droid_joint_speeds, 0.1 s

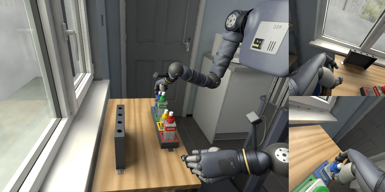R joints 7 5 -13 108 -33 -111 79, 447 -277 124, 0 0 -100, 17 -98 0, 27, tips 15 26 124, 24 67 125, 6 68 125, -10 43 56, -22 42 51. L joints 39 66 -74 100 7 -1 124, 532 223 178, 16 -80 -57, -98 -19 0, 16, tips 15 -25 124, 15 -69 125, 6 -43 74, -10 -40 66, -22 -39 60. Torso joints 778. Camera 776 546 556, -25 -86 -44, -97 26 3

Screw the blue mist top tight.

[-0.01, -0.01, 0.02, 0.00, -0.02, 0.00, 0.03, 0.88, -0.010, -0.065, 0.025, 0.002, 0.035, 0.012, 0.002, 0.039, 0.010, 0.000, 0.000, 0.000, 0.000, 0.000, 0.000, -0.01, 0.00, 0.01, 0.02, 0.00, -0.01, 0.00, 0.84, 0.000, 0.000, 0.000, 0.000, 0.000, 0.000, 0.000, 0.000, 0.000, 0.000, 0.000, 0.000, 0.000, 0.000, 0.000, 0.000]
